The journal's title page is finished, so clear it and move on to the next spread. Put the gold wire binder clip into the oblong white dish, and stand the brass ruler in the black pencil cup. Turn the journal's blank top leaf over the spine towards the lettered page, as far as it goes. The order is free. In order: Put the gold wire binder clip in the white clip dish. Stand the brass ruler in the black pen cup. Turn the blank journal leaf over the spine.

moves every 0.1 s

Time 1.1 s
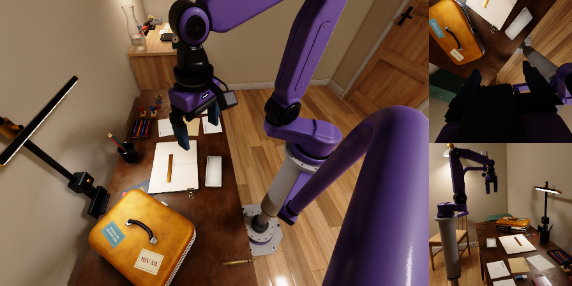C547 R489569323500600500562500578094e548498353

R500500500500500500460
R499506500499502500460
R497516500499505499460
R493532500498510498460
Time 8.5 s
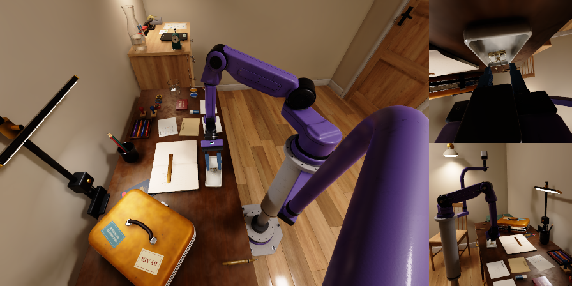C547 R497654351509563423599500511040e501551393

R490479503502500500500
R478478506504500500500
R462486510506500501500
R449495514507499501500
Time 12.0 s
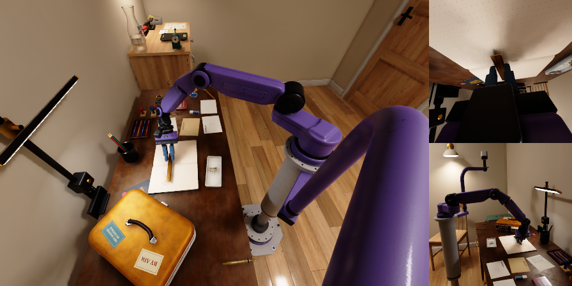C547 R445657366507582444599500512018e488563386

R495475501505488506500
R492475502509480509500
R488478503512473513500
R486479504513470514500
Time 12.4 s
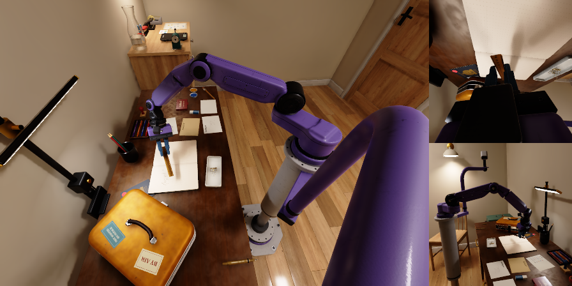C547 R441646367509591460588512546018e488554381

R485479504514469515500
R485479504514469515500
R485480504514469515500
R484479504514469515500
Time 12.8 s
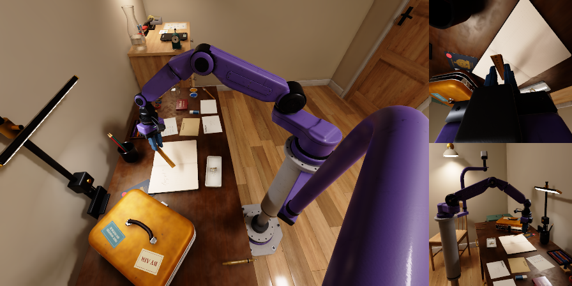C547 R434637369500598483553515583018e490545374

R483478503514470515500
R483478503513471515500
R482478503513473516500e514486494
R479477502511480519500
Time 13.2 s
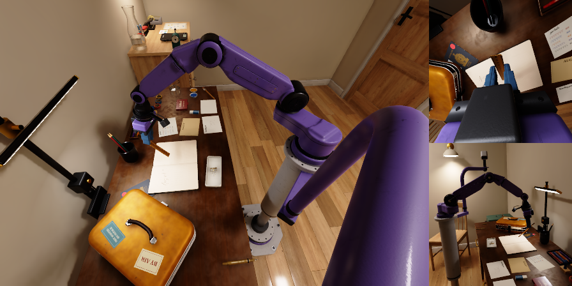C547 R426627371480598499511504599018e495538370

R476476501508488522500
R474475501504494525500
R475475501502498526500
R478477501501500524500
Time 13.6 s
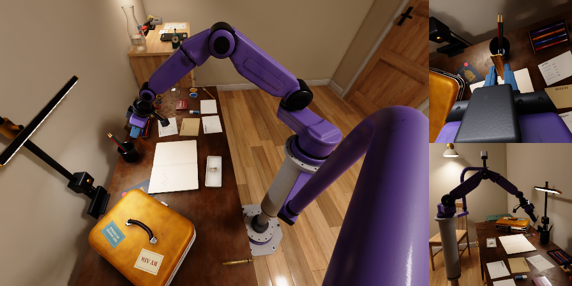C547 R415616371445584502502500600018e502532370

R481480501501500520500
R483482501500500518500e510505503
R485485499500500515500e513514503
R489488500500500512500
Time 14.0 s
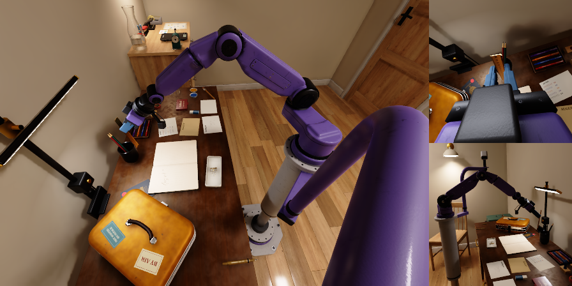C547 R408609371426567502502500600018e507534371

R494493499500500507500
hold
hold
hold
R498501501500498503500
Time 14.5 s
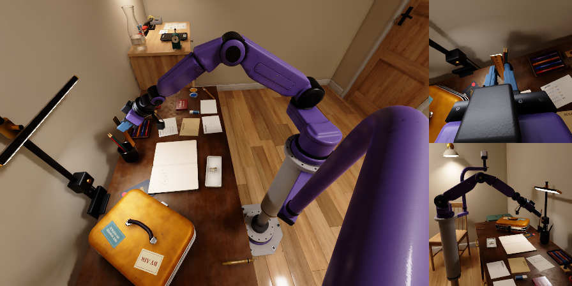C547 R407608371423564502503500600018e509537372

R496503502500495506500
R494508504499492510500
R494515505499491511500
R496525504500494508500
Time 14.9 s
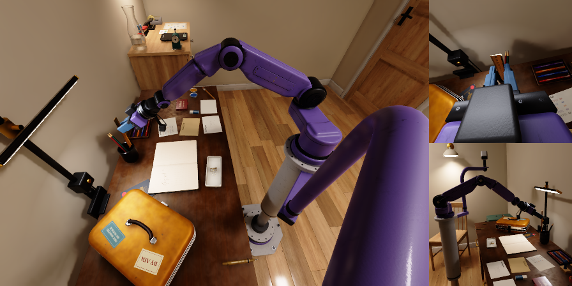C547 R405611372417556495494501600018e509543375

R498533500
R499537499500499501500e497535501
R499536500
R499530501
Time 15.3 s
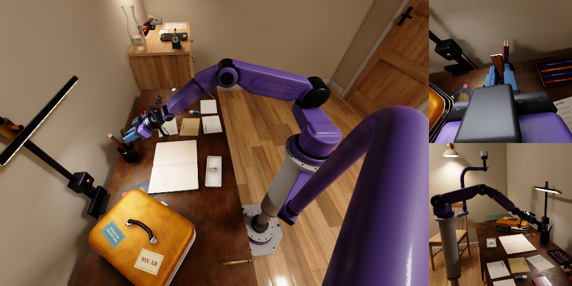C547 R404627372415551491490500599018e507558376

R500522500
R500514500
R500508500500500500515
hold
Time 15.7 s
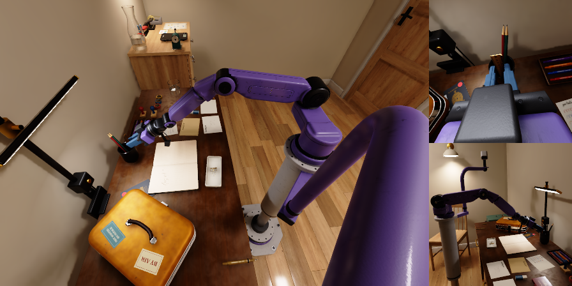C547 R404634372415551491489500599018e506564376

hold
hold
hold
hold
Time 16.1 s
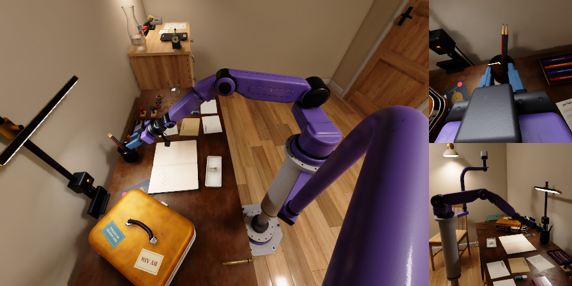C547 R404634372415551491490500599033e506564376

hold
hold
R506496500500500500510
R514491501500500500540
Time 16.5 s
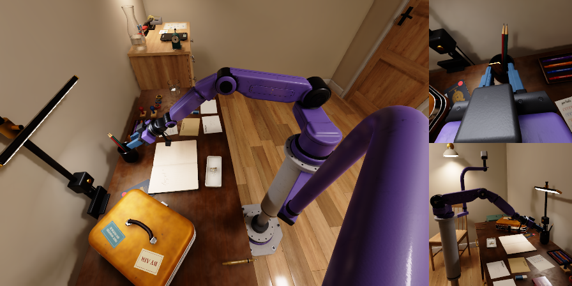C547 R406633372415551491489500599033e507563376

R524485502500500500540e515474501
R530482503500500500540e515465501
R526485502500500500540e512469501
R518490501500500500520e507478501
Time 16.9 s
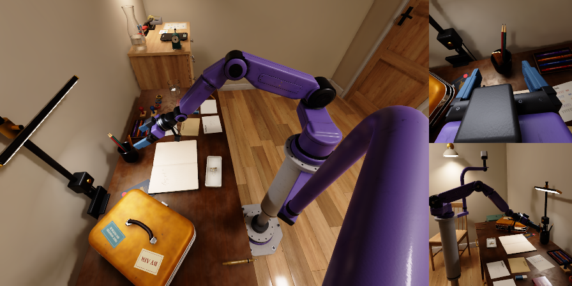C547 R417626373415551491490500599094e513550377

R509495501
hold
hold
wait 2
R501501501500500499500
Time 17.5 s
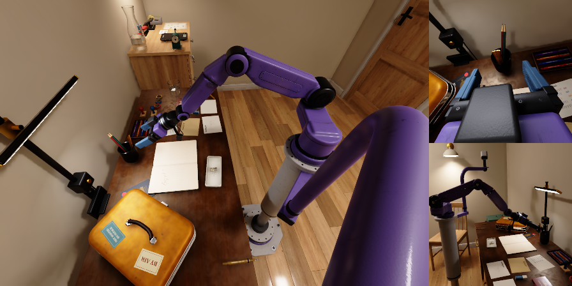C547 R418625374414551491490500599093e514548377

R503503504501500498500
R505507507502500497500
R508511511503499496500e495497506
R512515515504498495500e493495509
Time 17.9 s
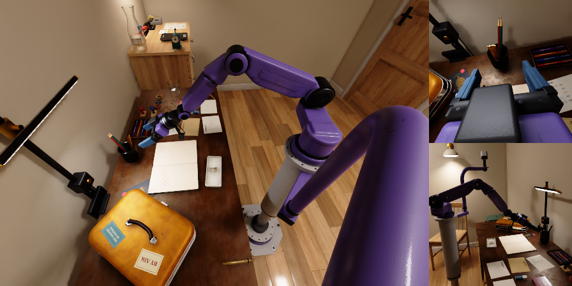C547 R420628377417555492489498599093e513547379

R515517518504498493500e494495510
R519520519504498492500e494495511
R523521520505498491500e494494512
R527522520505497489500e493493513
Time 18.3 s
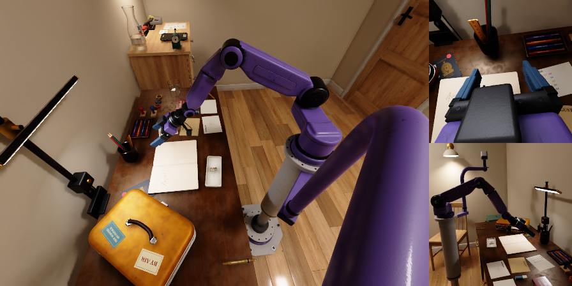C547 R429637385424565494485492599093e510545384

R530522519505496488500e493493513
R533522517504496489500e493493513
R536521514503496489500e494493513
R538519511502496488500e494493512
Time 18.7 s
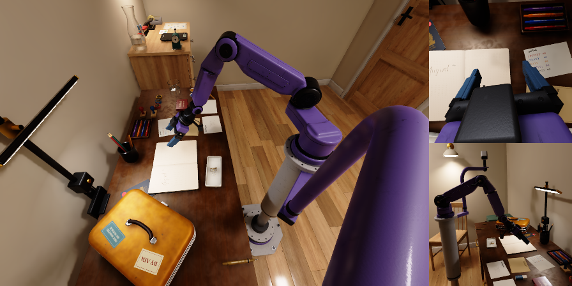C547 R441645392435576494479489597093e507541389

R538516508502496488500e495492511
R539514505501495488500e495493510
R538512502500495489500e496493509
R537510499500496490500e497494507
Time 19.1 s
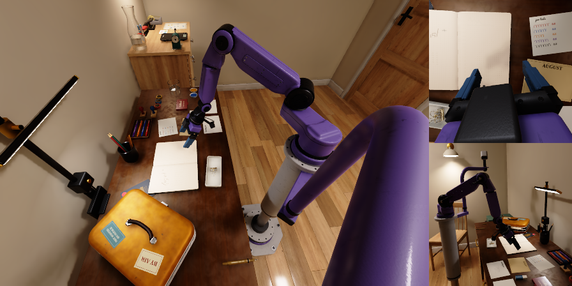C547 R458652395450586492470492595093e506538394

R534507496499496491500e498495506
R530505495499496492500e498495505
R526504494499496493500e498496504
R522503494498497495500e499497503
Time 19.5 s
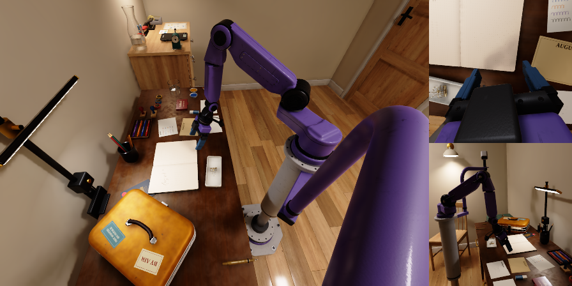C547 R474655393463592487463498593093e505536396

R517501495499498496500e499497503
R511500497499499497500
R506500498
hold
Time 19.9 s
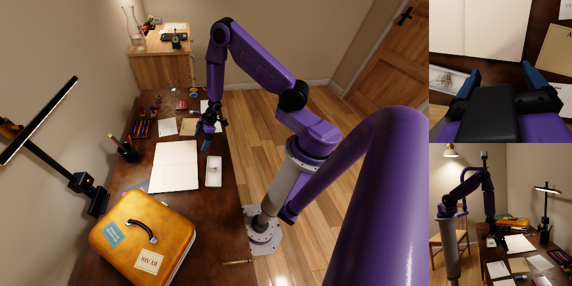C547 R479655392467593485461501592093e505535397

hold
R500508499
R500515499
R500515500
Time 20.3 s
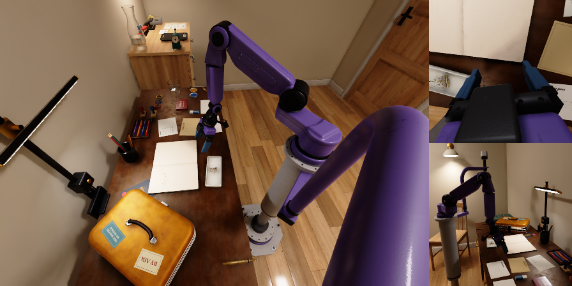C547 R479658392467593485461501592093e503538398

R500512500
R500508500
R500504499
R500502498
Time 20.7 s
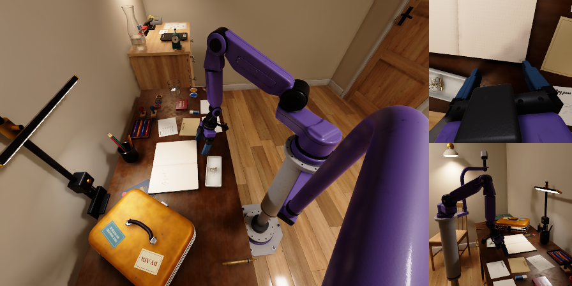C547 R479662392467593485461501592093e502542398

R500502496
R500502494
R499502493499502499500
R497501493499507499500
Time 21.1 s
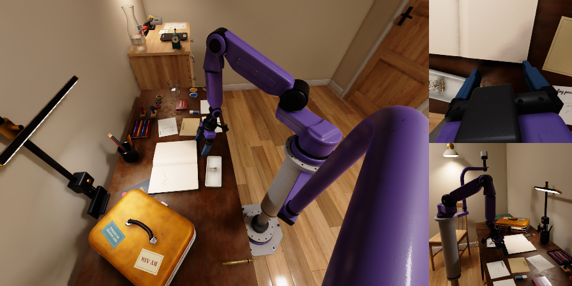C547 R479662391466593486462500593094e501542397

R495502493499512499500
R494502494499513500500
R495502495499512500500
R496502496499508500500
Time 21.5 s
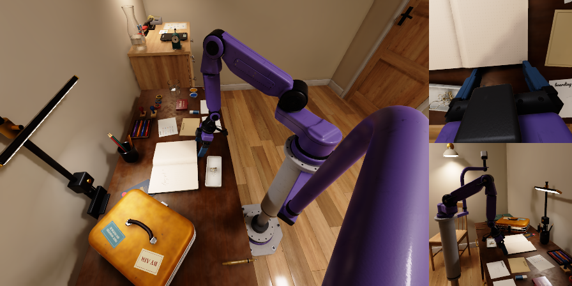C547 R477662389464593493482500598094e499541392

R498502497499505499500
R501501497499506499500
R503500497499509500500
R504500498499511500500
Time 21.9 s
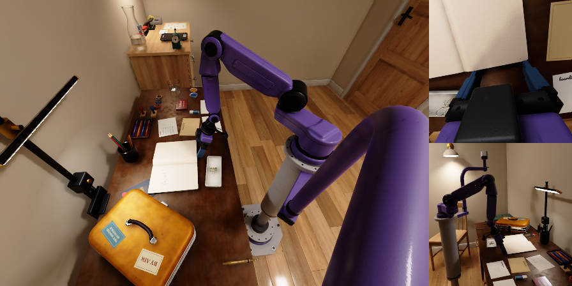C547 R477662388464593497492500600093e497542390

R504499498499511501500
R501497497500507504500
R499495497500502507500
R499495496500500511500
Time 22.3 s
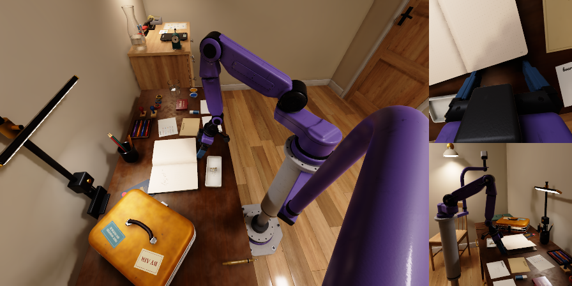C547 R478661387460592501503500600093e497542388

R499495495500500513500
R499495493501500513500
R498495492501500513500
R498495490500500511500
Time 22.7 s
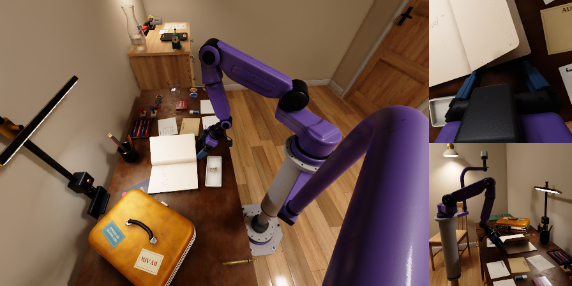C547 R478659384444583501503500600093e495547387

R499495489500500508500
R500495488500500504500
R501497486
R500499485
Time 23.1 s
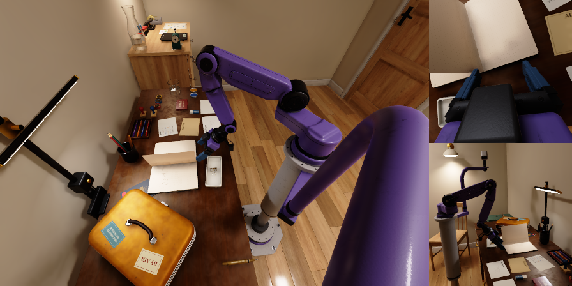C547 R478657379436577501503501600093e493549382

R501499487
R503494492500500497500
R505488497500500493500
R505480500499500489500
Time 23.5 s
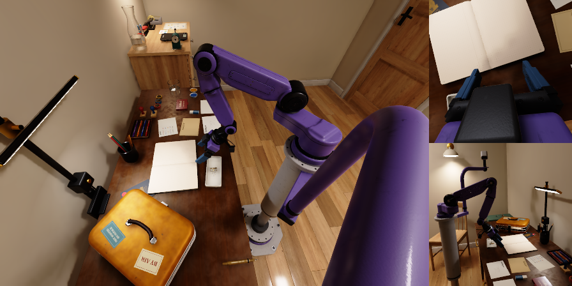C547 R479654375440580501503501600093e492544377

R504474501499500486500
R504474500500500487500e531452494
R504478500500500489500e530464493
R503488500500500493500e518480497
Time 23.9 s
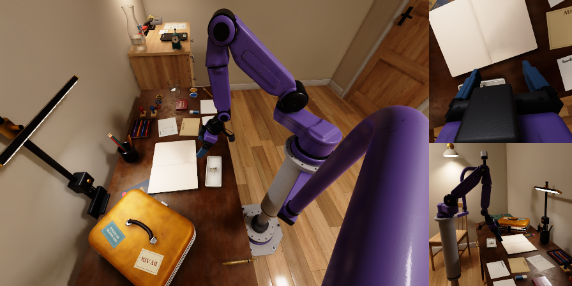C547 R481643375456590501503501600093e504525375

hold
R500500500
hold
hold
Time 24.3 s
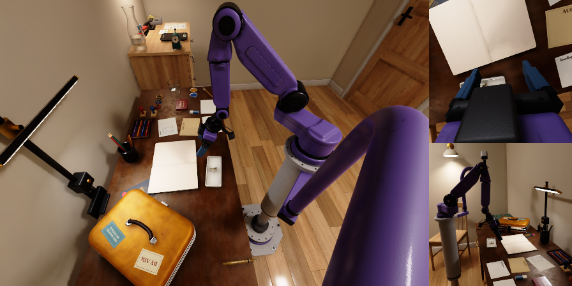C547 R481642375458591501503500600093e506523374

hold
hold
hold
hold
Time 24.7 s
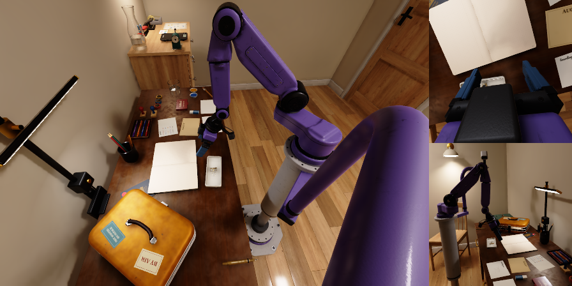C547 R481642375458591501503500600093e506523374

done
